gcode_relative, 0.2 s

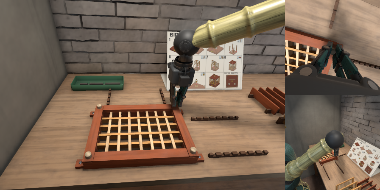R 666 -106 72, 0 0 -100, -13 -99 0, 13. Camera 190 154 450, 80 -20 -57, -21 -98 4

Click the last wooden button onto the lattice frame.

G91 G1 X0.2 Y-0.3 Z-1.3 A0.0 B0.0 C0.0 S0.1
